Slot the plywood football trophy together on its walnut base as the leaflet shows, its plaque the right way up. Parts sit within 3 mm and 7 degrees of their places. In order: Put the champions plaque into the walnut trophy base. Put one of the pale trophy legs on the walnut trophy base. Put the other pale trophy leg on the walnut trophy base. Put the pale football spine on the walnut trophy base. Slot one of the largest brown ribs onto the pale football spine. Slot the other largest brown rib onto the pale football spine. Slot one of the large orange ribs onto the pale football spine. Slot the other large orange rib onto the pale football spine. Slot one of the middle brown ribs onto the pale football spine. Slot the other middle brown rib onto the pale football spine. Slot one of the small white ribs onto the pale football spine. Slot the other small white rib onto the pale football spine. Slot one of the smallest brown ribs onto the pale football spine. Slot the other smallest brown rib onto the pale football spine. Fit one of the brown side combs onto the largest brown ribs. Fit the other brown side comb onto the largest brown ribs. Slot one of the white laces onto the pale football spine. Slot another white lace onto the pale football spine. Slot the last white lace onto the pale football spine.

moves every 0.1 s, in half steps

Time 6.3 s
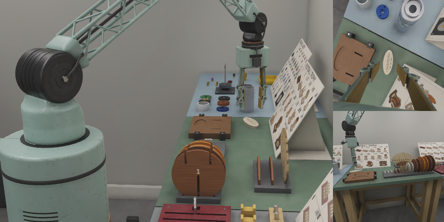C518 R584659773500600500598500519068e516507704

hold
hold
hold
R500512500500498500500
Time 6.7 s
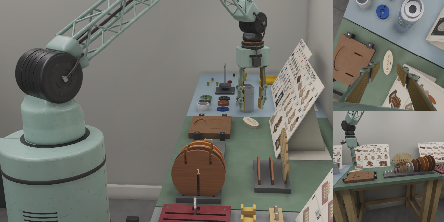C518 R584659774500600500598500519068e516507704

R499526498
R499540496500498500500
R497546495500496500500
R499544498
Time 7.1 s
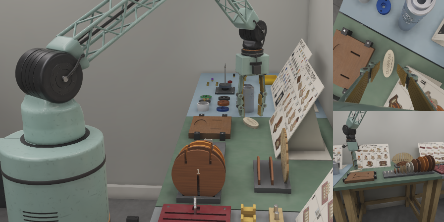C518 R583668773499600500598501521068e518511705

R498540499
R500532500
R500524500
R500512500
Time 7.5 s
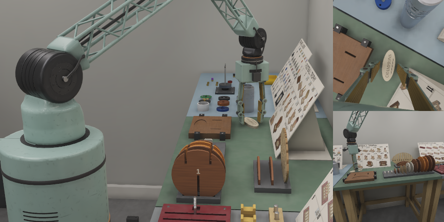C518 R583675773499600500598501521068e519516707

hold
hold
R500500500500500500460
R500500500500500500460
R500500500500500500460
